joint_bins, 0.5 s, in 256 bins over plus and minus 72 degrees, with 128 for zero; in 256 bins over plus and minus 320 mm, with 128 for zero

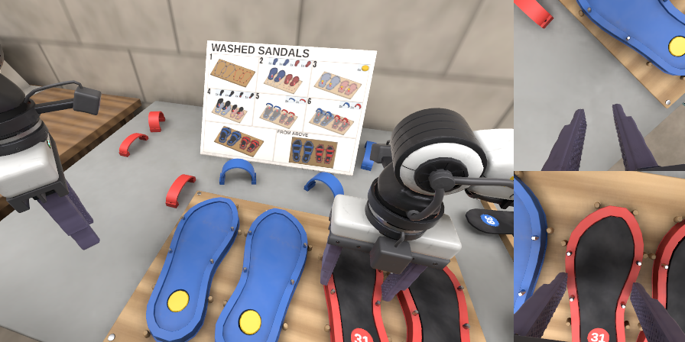R joints 95 30 -91 118 -86 89 -93, 362 -82 45, 0 0 -100, 0 -100 0, 83. L joints 105 85 -85 132 -75 104 12, 299 340 114, 0 -1 -100, -60 -80 1, 35. Torso joints 279. Base. Camera 151 22 435, 72 20 -66, 26 -96 0

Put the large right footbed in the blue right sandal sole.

139 134 134 128 142 135 133 165 128 128 128 128 128 128 128 71 128 128 128 128
